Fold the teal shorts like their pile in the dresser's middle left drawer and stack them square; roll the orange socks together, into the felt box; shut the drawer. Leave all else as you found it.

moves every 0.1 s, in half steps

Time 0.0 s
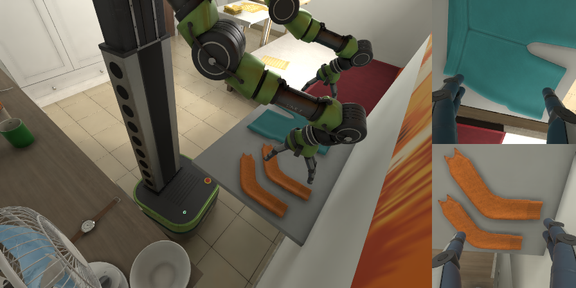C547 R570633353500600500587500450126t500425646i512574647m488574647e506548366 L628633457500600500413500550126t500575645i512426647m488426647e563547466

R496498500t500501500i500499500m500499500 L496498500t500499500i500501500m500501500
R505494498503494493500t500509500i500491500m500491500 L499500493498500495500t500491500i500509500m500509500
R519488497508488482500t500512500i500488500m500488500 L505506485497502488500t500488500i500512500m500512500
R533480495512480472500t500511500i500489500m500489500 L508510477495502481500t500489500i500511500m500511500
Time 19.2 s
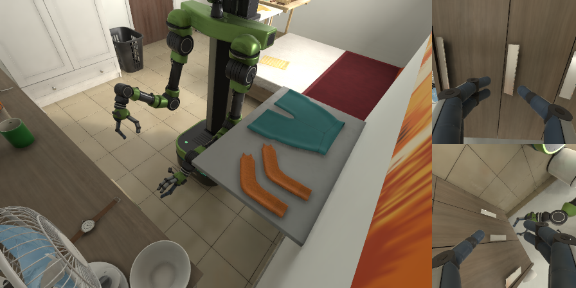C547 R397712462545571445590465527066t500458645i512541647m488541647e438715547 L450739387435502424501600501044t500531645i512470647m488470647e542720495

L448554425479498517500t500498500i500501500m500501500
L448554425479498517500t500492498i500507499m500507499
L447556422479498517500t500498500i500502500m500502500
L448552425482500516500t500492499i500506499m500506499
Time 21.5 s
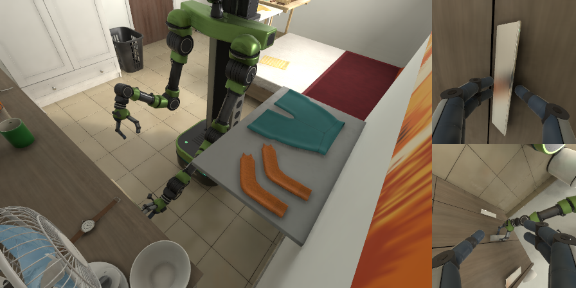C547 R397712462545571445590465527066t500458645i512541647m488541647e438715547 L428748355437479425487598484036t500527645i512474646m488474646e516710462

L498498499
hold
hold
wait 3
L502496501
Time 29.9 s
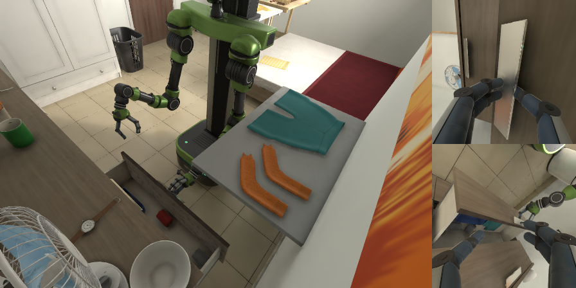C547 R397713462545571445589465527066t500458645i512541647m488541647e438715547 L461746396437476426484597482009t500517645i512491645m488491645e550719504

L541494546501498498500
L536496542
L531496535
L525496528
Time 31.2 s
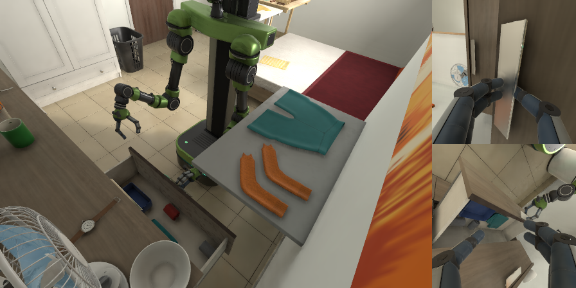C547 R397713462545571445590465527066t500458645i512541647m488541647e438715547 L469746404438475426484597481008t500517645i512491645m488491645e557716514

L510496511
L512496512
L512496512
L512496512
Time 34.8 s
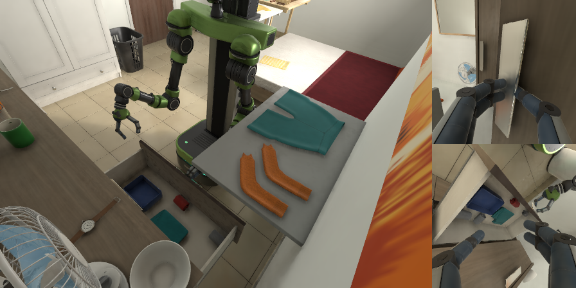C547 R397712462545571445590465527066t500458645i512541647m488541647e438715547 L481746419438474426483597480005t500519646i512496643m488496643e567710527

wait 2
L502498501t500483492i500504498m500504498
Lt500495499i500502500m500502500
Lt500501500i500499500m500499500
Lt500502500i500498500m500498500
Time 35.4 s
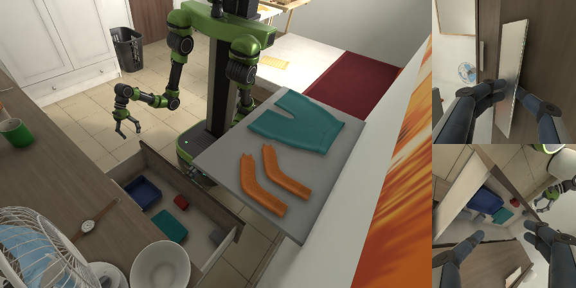C547 R397712462545571445590465527066t500458645i512541647m488541647e438715547 L481746419438474426483597480006t500519646i512496642m488496642e567710527

Lt500503500i500496501m500496501
Lt500504500i500493501m500493501
Lt500512499i500482503m500482503
Lt500513499i500482503m500482503
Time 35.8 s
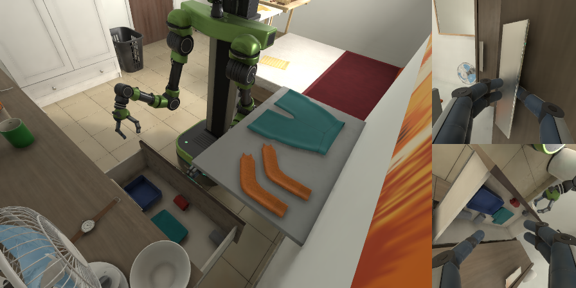C547 R397713462545571445590465527066t500458645i512541647m488541647e438715547 L481746419438475426484597481018t500524646i512488644m488488644e567710527

Lt500513499i500485503m500485503
Lt500509500
Lt500507500i500496501m500496501
hold
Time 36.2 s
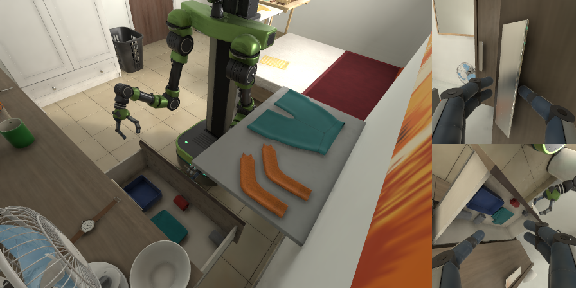C547 R397713462545571445589465527066t500458645i512541647m488541647e438715547 L481746419438475426484597481044t500534645i512473647m488473647e567710527

Lt500503501
Li500499500m500499500
Lt500501501
L502502501t500500501
L503504503
L506506507t500499501
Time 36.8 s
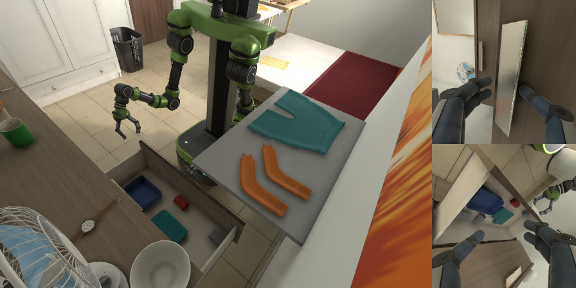C547 R397713462545571445590465527066t500458645i512541647m488541647e438715547 L481746419438475426484597481045t500534646i512472647m488472647e567710527

L509508510t500498501
L513512516t500495500
L516514518
L517516521
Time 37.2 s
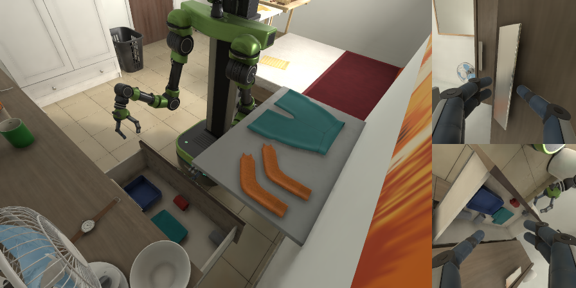C547 R397712462545571445590465527066t500458645i512541647m488541647e438715547 L483749421438475425484597481041t500530646i512472647m488472647e567709529

L519516521
L522512525
L523506527
L522502525
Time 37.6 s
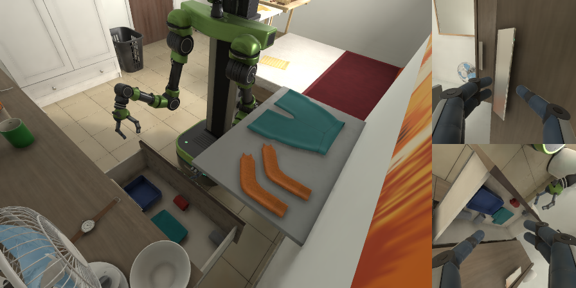C547 R397713462545571445590465527066t500458645i512541647m488541647e438715547 L486751425438476425484597481040t500530646i512472647m488472647e569707531

L519498521
hold
hold
hold
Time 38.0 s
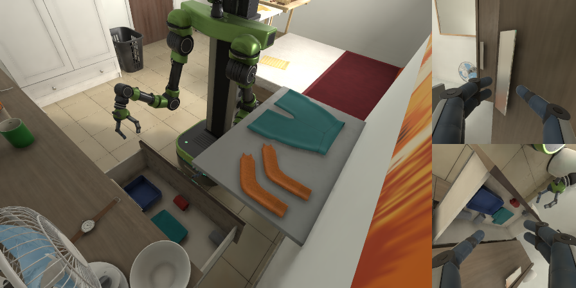C547 R397713462545571445589465527066t500458645i512541647m488541647e438715547 L488750427438476425484597481040t500530646i512472647m488472647e571706533

hold
hold
hold
R502496501 L502496501
R502490501e500492500 L502490501e497492501
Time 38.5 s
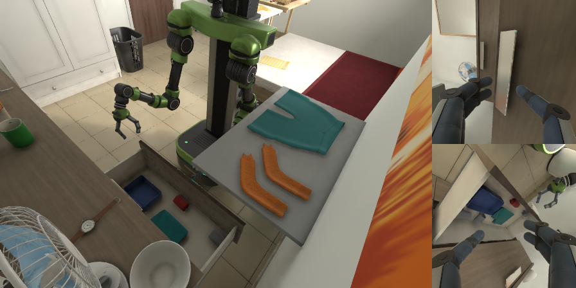C547 R397712462545571445589465527066t500458645i512541647m488541647e438715547 L488750427438476425484597481040t500530646i512472647m488472647e571706533

R502480501e500482500 L502482501e498482499
R500470500e500470500 L502472501e498472499
R500460500e500460500 L500462500e501460498
R499450502e500452500 L500450500e501452498
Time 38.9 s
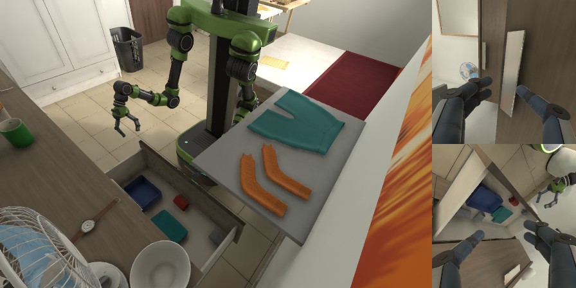C547 R397708462545571445589465527066t500458645i512541647m488541647e438712547 L488746427438475425484597481040t500530646i512472647m488472647e570702534

R501440503e498446499 L500440500e502446501
R501432503e495442496 L499430502e502442505
R502434501e497442497 L501434503e503442503
R502436501e497442497 L501436503e501442503
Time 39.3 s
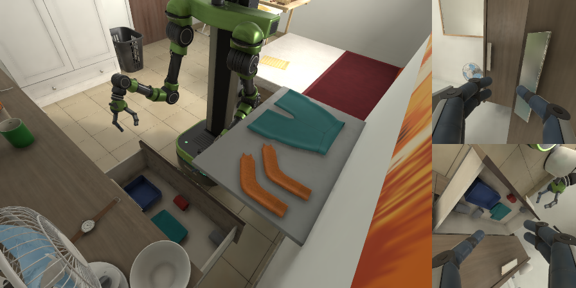C547 R397697462545571445590465527066t500458645i512541647m488541647e438703547 L488735427438475426484597481040t500530646i512472647m488472647e570693534

R502440501e498444499 L502442501e500444500
R502442501e498444499 L500442500e500444500
R502446501e500444500 L500446500e498446499
R502444501e500444500 L500444500e500444500
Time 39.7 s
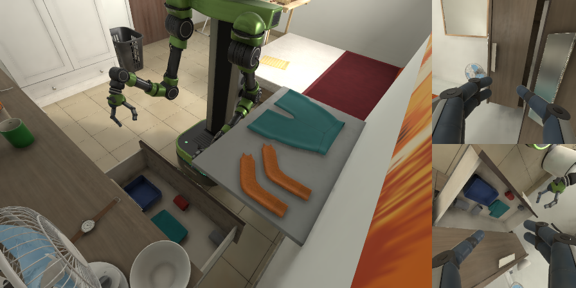C547 R397688462545571445590465527066t500458645i512541647m488541647e438694546 L488726427438475426484597481040t500530646i512472647m488472647e570684534

R501446503e502444501 L501446503e500444500
R499442502e500444500 L501442503e500444500
R499444502e500444500 L501444503e500444500
R500440500e498444499 L502440501e500444500
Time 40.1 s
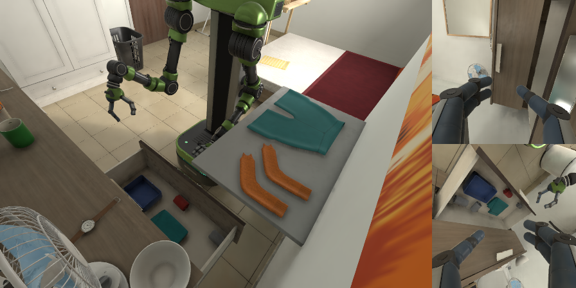C547 R397680462545571445590465527066t500458645i512541647m488541647e438685547 L488718427438475426484597481040t500530646i512472647m488472647e571675534

R502442501e500444500 L502442501e498444499
R502440501e500444500 L500440500e500444500
R502442501e500444500 L500444500e498444499
R502444501e502444501 L500446500e499444497
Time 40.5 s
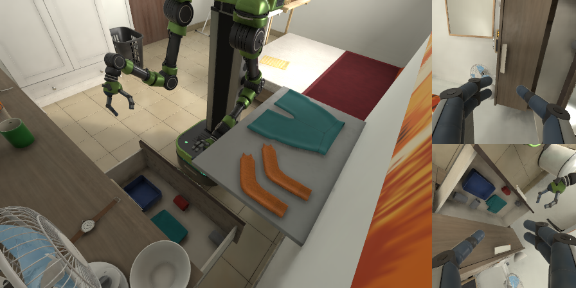C547 R397670462545571445590465527066t500458645i512541647m488541647e438676546 L488708427438475426484597481040t500530646i512472647m488472647e571666534

R502444501e502444501 L502444501e498444499
R501442503e500444500 L501442503e500444500
R501444503e500444500 L501444503e500444500
R501444503e500444500 L501444503e500444500
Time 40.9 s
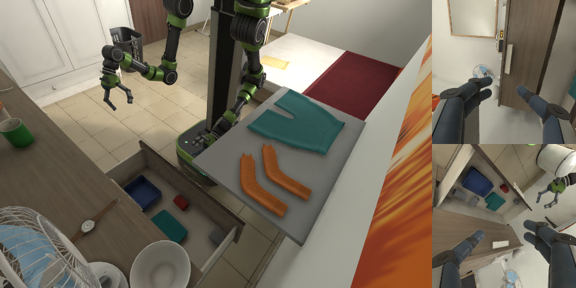C547 R397661462545571445590465527066t500458645i512541647m488541647e438667546 L488699427438475426484597481040t500530646i512472647m488472647e571657534

R502442501e500444500 L502442501e500444500
R502442501e500444500 L500442500e500444500
R502442501e500444500 L500442500e500444500
R502444501e500444500 L502444501e500444500
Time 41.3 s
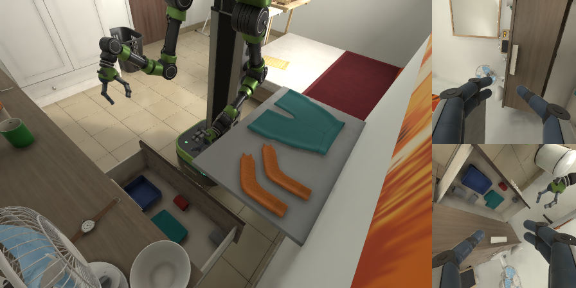C547 R397652462545571445590465527066t500458645i512541647m488541647e438657546 L488690427438475426484597481040t500530646i512472647m488472647e571648534

R502444501e500444500 L502444501e500444500
R502444501e500444500 L502444501e500444500
R501444503e500444500 L501444503e500444500
R501446503e501444503 L501448503e499446497
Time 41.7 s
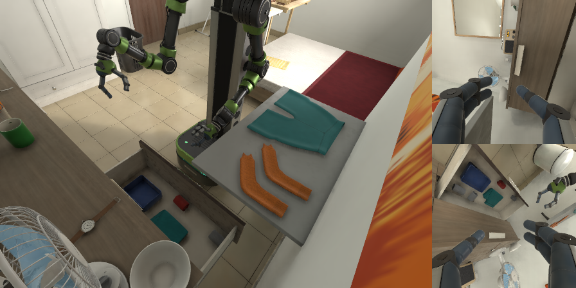C547 R397643462545571445589465527066t500458645i512541647m488541647e438649547 L488681427438475426484597481040t500530646i512472647m488472647e570639534

R501454503e505446504 L501454503e498446495
R502464501e505456504 L500464500e498458495
R502476501e503470503 L500476500e500472496
hold
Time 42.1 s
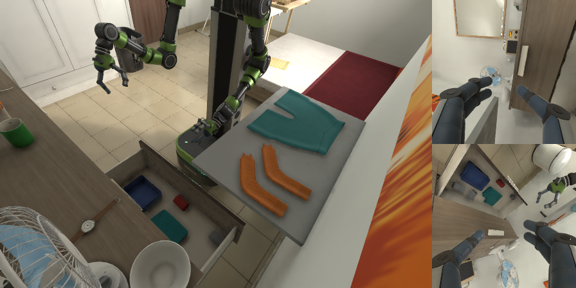C547 R397638462545571445589465527066t500458645i512541647m488541647e438641547 L488676427438475426484597481040t500530646i512472647m488472647e570632534

hold
L502496501
hold
hold
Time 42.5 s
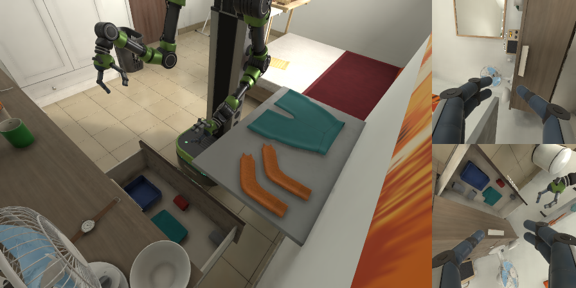C547 R397638462545571445589465527066t500458645i512541647m488541647e438640547 L488676427438475426484597481040t500530646i512472647m488472647e570631534

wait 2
R499492502e500494500 L502492501e500494500
R499482502e500484500 L502482501e500484500
R501470503e500472500 L502470501e500472500
R502460501e500460500 L501460503e501460498
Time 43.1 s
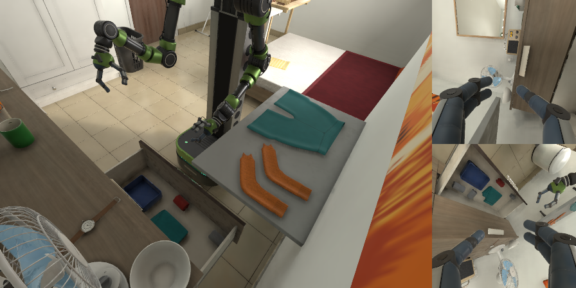C547 R397636462545571445589465527066t500458645i512541647m488541647e438638547 L488673427438475426484597481040t500530646i512472647m488472647e570629534

R502448501e500450500 L501448503e503450499
R502438501e497444497 L501438503e502444501
R502430501e495442496 L502430501e500442504
R502432501e495442496 L502434501e501442503
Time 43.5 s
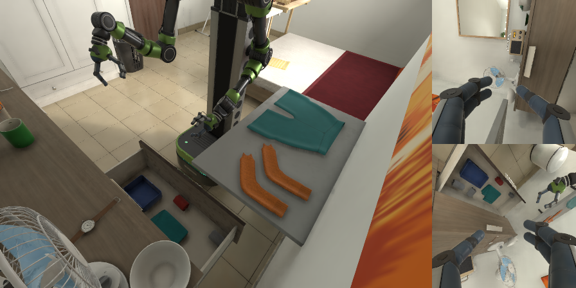C547 R397626462545571445590465527066t500458645i512541647m488541647e438630547 L488664427438475426484597481040t500530646i512472647m488472647e570621534

R502434501e497442497 L502436501e501442503
R501438503e498442499 L501440503e500444500
R501444503e500444500 L501444503e500444500
R501444503e500444500 L501444503e500444500
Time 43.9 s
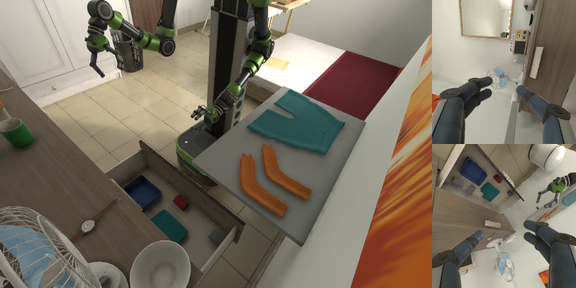C547 R397617462545571445590465527066t500458645i512541647m488541647e438621546 L488656427438475426484597481040t500530646i512472647m488472647e571611534

R502446501e502444501 L502446501e498446499
R502442501e500444500 L500442500e498444499
R502444501e502444501 L500444500e498444499
R501442503e500444500 L501442503e500444500
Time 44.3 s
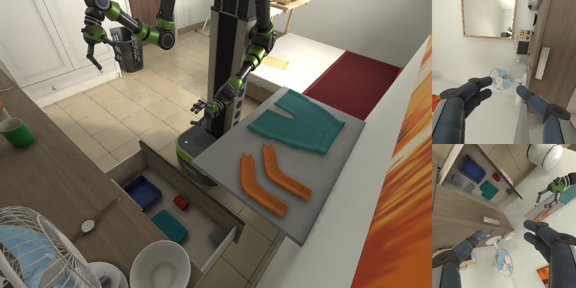C547 R397608462545571445590465527066t500458645i512541647m488541647e438612546 L488646427438475426484597481040t500530646i512472647m488472647e570602534

R501444503e500444500 L501444503e500444500
R501442503e500444500 L501442503e500444500
R502440501e500444500 L502440501e500444500
R502442501e500444500 L502442501e500444500
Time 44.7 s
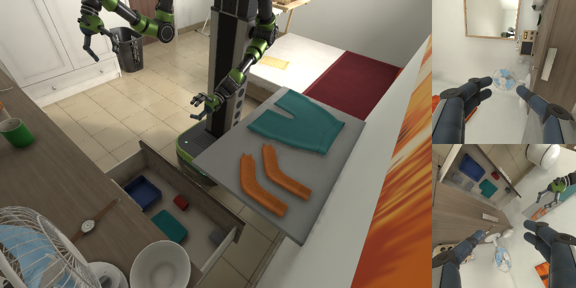C547 R397599462545571445590465527066t500458645i512541647m488541647e438603546 L488636427438475426484597481040t500530646i512472647m488472647e571593534

R504444502e500444500 L502444501e500444500
R503444503e502444501 L501446503e498444499
R503442503e500444500 L501444503e500444500
R501442503e500444500 L501442503e500444500
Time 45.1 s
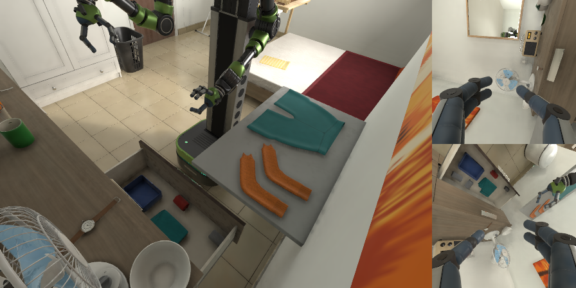C547 R397590462545571445590465527066t500458645i512541647m488541647e438594547 L488628427438475426484597481040t500530646i512472647m488472647e571584534

R502444501e500444500 L502442501e500444500
R502442501e500444500 L502442501e500444500
R502444501e500444500 L502444501e498444499
R501446503e502444501 L502448501e499446497
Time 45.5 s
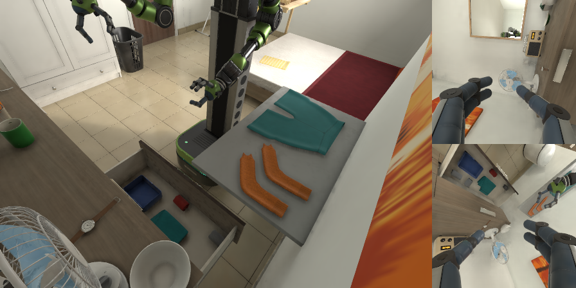C547 R397581462545571445590465527066t500458645i512541647m488541647e438585547 L488618427438475426484597481040t500530646i512472647m488472647e571575534

R501454503e505446504 L501454503e498446495
R501464503e505456504 L501464503e498456495
R502476501e503470503 L501476503e500470496
hold
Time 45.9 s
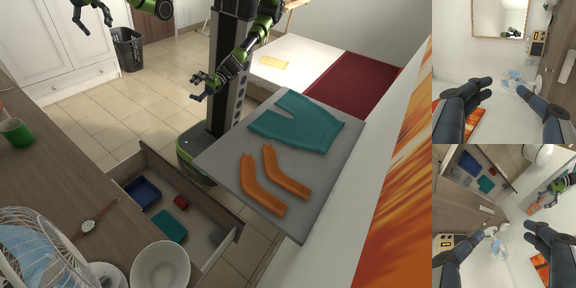C547 R397574462545571445589465527066t500458645i512541647m488541647e438577547 L488612428438475426484597481040t500530646i512472647m488472647e570568534

hold
hold
hold
B499501502
B494506511
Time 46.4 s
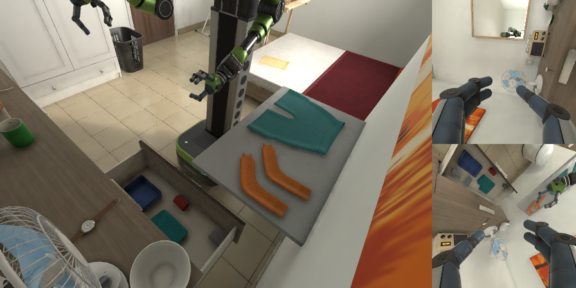C547 R397574462545571445589465527066t500458645i512541647m488541647e439577547 L488612427438475426484597481040t500530646i512472647m488472647e571567534

B486513523
B478519537
B470525548
B464531558
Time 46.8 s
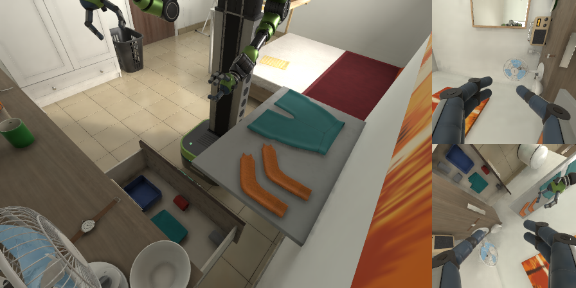C547 R416574452550570450586464536066t500458645i512541647m488541647e450577542 L511612427446476419486597480040t500530646i512472647m488472647e583567542

B459535566
B456536573
B453537576
L499498502 B453538577
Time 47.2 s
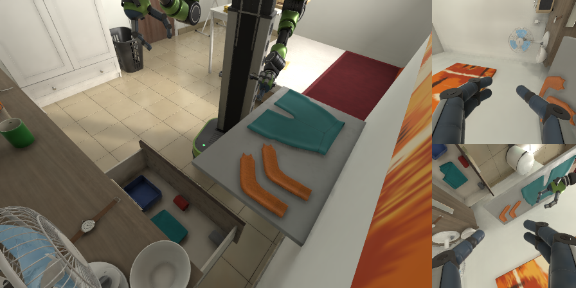C547 R463574439559571462577465553066t500458645i512541647m488541647e476577533 L560612434464475410490597477040t500530646i512472647m488472647e606567561

R498498506 B454538575
B457536571
B460532565
B466528556
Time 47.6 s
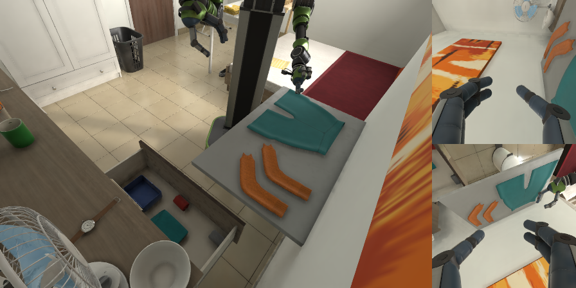C547 R511574436566571475564465568066t500458645i512541647m488541647e503577531 L607612452484475404495597476040t500530646i512472647m488472647e624567585

B472524546
B480518534
B488511521
hold
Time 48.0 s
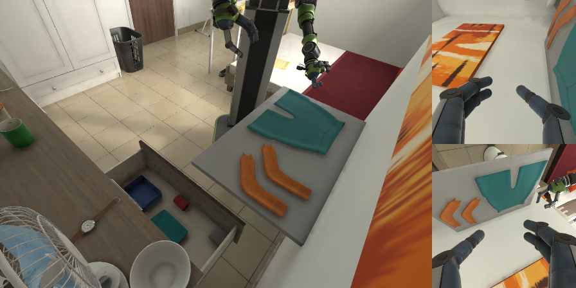C547 R534573439568571482556465575066t500458645i512541647m488541647e517577532 L628612465494475403498597475040t500530646i512472647m488472647e631567599

hold
hold
hold
hold
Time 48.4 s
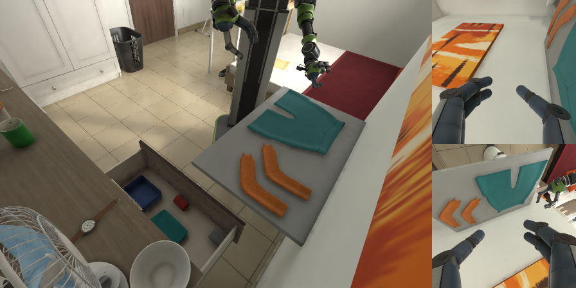C547 R533574438569571482556464575066t500458645i512541647m488541647e517577532 L627612464494476403498597476040t500530646i512472647m488472647e631567599

hold
R504498506 L502500505
R501510503e500512500 L501510503e500512500
R498528499e500526500 L498526499e500528500
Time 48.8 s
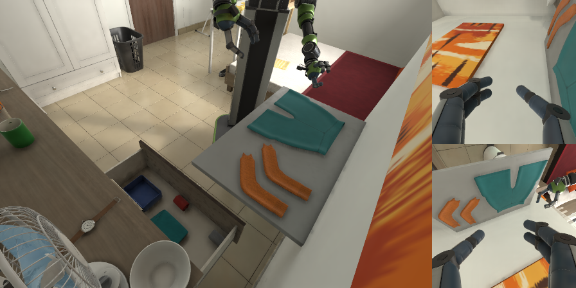C547 R534574438568571482556465575066t500458645i512541647m488541647e517577532 L628612465494475403498597475040t500530646i512472647m488472647e631567599

R498540499e501540498 L498540499e498542499
R499540502e501542498 L500540500e500542500
R501526503e501530498 L501528503e499530502
hold
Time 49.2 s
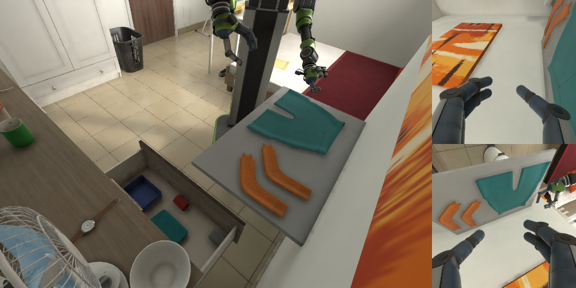C547 R534580438569571482556464575066t500458645i512541647m488541647e517583532 L628618464494475403498597475040t500530646i512472647m488472647e631574599

hold
L501500503
hold
hold
hold
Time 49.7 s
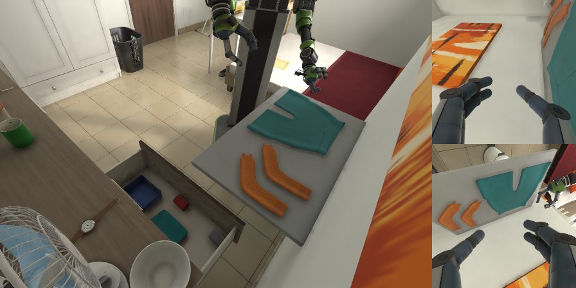C547 R534581438568571482556465575066t500458645i512541647m488541647e517584532 L628619465494475403498597475040t500530646i512472647m488472647e631574599

R505506493507508490500t500505500i500495500m500495500 L484500487502508490500t500503500i500497500m500497500
R510512487513518480500 L469504471504518482500
R515518480521526472500t500505500i500495500m500495500 L457504457505524474500
R517518477522528470500t500505500i500495500m500495500 L453506453505526469500
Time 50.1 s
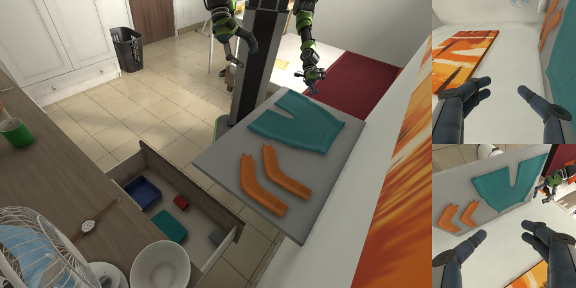C547 R535582436573566481558456568057t500463645i512537647m488537647e517583531 L624619461485478404504597477045t500532646i512470647m488470647e631576596

R516518474524530469500t500505500i500495500m500495500 L452506455505526469500
R515520476524530469500t500501500i500499500m500499500 L454506456505526469500
R514520478525530472500t500506499i500495499m500495499 L455506459506526470500
R516522479525530472500t500502500i500498500m500498500 L457506459507526468500
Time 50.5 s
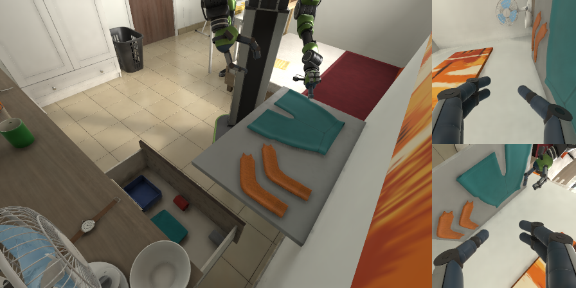C547 R538585432580556477559437551049t500466645i512533646m488533646e516583529 L616620453468484406517596478046t500532646i512469647m488469647e632579589

R516520479525532474500t500505499i500496499m500496499 L458506460507526468500
R514522478526532474500t500499500i500500501m500500501 L461506459505526467500
R512522477526532476500 L463506460505526467500
R512522477527532477500t500498501 L465506461505526467500
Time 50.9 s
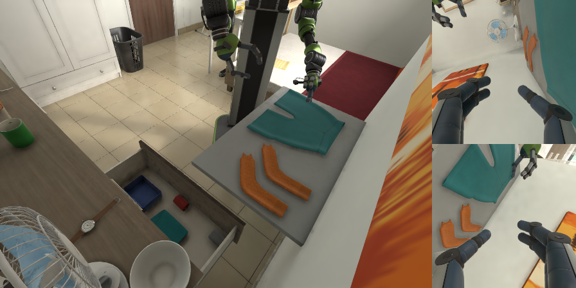C547 R540589428583548470556423530045t500469645i512531647m488531647e516583528 L609622446453495412531592478046t500532646i512469647m488469647e632582582

R514524478527532477500 L467504461506524470500
R513524480529534478500 L468504464506524470500
R512526481528534480500 L469504465507524468500
R512526481528534480500 L474506465505524467500
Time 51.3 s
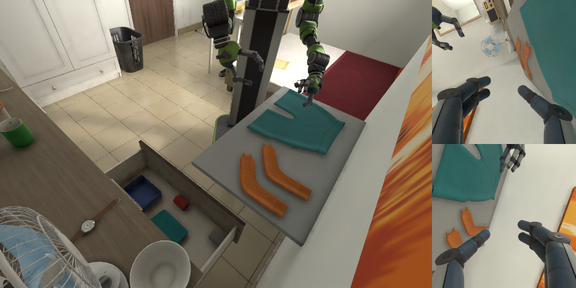C547 R542593424582543462549413507047t500468646i512531647m488531647e517582527 L604623440442507419543587476046t500532646i512469647m488469647e632585574

R512528481530534482500 L477506464505524467500
R512526483530534482500 L480506465507524468500
R511528485531534483500 L480506465507524468500
R511528485531534485500 L485506465507524468500
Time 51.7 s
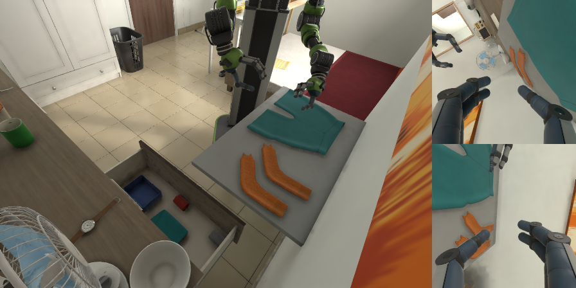C547 R544598420578542454539409484047t500468646i512531647m488531647e517582526 L600625434434521428555579473046t500532646i512469647m488469647e632587565

R511530485531534485500 L487506466507522468500
R510530487532534488500 L488506467507522468500
R509532489532536488500 L490506467507522468500
R508532491533536490500 L492506468507522468500
